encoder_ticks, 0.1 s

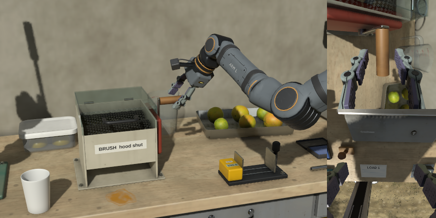R joints 56 0 60 0 -116 0, 641 -215 240, 0 0 -100, 0 -100 0, 106. L joints 30 40 76 17 -72 88, 640 568 223, 52 40 -75, 82 0 57, 46. Torso joints 877. Camera -664 943 645, 92 -24 -32, -25 -97 -1
2684,2048,2731,2047,730,2048,106,2388,2502,2915,2240,1227,3053,46,877

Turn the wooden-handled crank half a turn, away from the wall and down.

2683,2048,2733,2048,729,2048,106,2406,2488,2875,2224,1252,3040,17,877
